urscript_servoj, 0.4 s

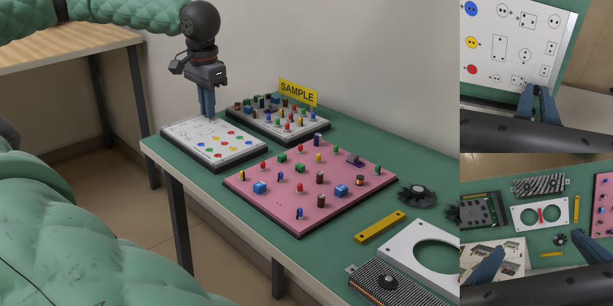R joints 62 87 -36 111 -81 115 -155, 559 -624 247, 0 0 -100, 0 100 0, 110. L joints 90 35 -90 118 89 -89 77, 640 31 24, 0 0 -100, 10 99 0, 12. Torso joints 484. Base. Camera 47 -723 459, 57 65 -50, 73 -68 -5
servoj([1.0891, 1.5146, -0.6244, 1.9393, -1.4222, 2.0087, -2.6968]) # right
rq_move(0) # right
servoj([1.5719, 0.6169, -1.5786, 2.0615, 1.5590, -1.5583, 1.3439]) # left
rq_move(226) # left
set_torso([0.484])
set_base([0.000, 0.000, 0.0000])

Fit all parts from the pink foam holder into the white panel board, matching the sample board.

servoj([1.0898, 1.5137, -0.6241, 1.9388, -1.4224, 2.0100, -2.6964]) # right
servoj([1.5712, 0.6162, -1.5796, 2.0619, 1.5585, -1.5587, 1.3449]) # left
rq_move(191) # left
set_base([0.000, 0.000, 0.0003])
